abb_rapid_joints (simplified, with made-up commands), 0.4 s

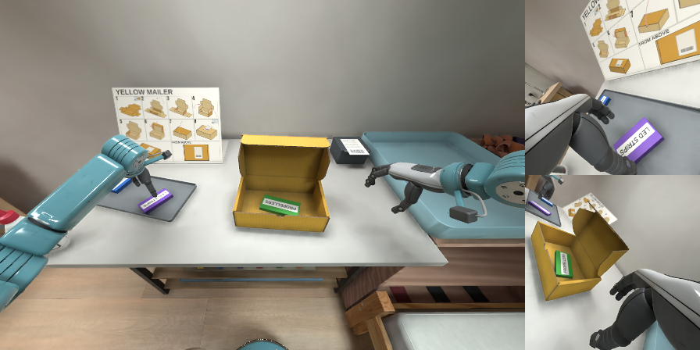R joints 42 88 -40 127 73 -43 19, 441 -319 1078, 17 8 -98, 89 42 19, 71, tips 15 4 124, 21 90 125, 4 90 125. L joints 50 43 -37 92 22 -98 72, 555 400 990, -1 0 -100, -61 -79 0, 79, tips 15 0 124, 21 -94 125, 4 -93 125. Torso joints 365. Base. Head 0 42. Camera 133 0 1428, 74 0 -67, 0 -100 0
T_ROB_R: MoveAbsJ [42.1,88.2,-39.6,127.0,73.4,-42.8,19.2], v10, fine, tool0;
T_ROB_R: g_MoveTo 71.3;
T_ROB_R: Set_thumb [15.3,3.5,124.3];
T_ROB_R: Set_index [21.4,90.0,125.3];
T_ROB_R: Set_middle [3.9,89.7,124.9];
T_ROB_L: MoveAbsJ [50.2,43.3,-37.0,91.6,21.5,-98.4,72.3], v10, fine, tool0;
T_ROB_L: g_MoveTo 79.0;
T_ROB_L: Set_thumb [15.4,0.4,124.3];
T_ROB_L: Set_index [21.2,-93.7,125.2];
T_ROB_L: Set_middle [3.9,-93.4,125.1];
Set_torso [364.8];
Set_base [0.0,0.0,0.0];
Set_head [-0.1,42.0];

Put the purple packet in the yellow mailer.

T_ROB_R: g_MoveTo 71.8;
T_ROB_R: Set_thumb [15.4,3.8,124.3];
T_ROB_R: Set_index [21.3,89.6,125.2];
T_ROB_R: Set_middle [3.9,89.9,124.9];
T_ROB_L: MoveAbsJ [47.3,42.6,-37.6,89.0,19.6,-93.7,73.2], v80, fine, tool0;
T_ROB_L: g_MoveTo 77.6;
T_ROB_L: Set_thumb [15.4,-0.5,124.3];
T_ROB_L: Set_index [21.1,-93.6,125.4];
T_ROB_L: Set_middle [3.9,-92.4,125.1];
Set_base [-0.2,-0.2,0.0];
Set_head [0.1,42.1];
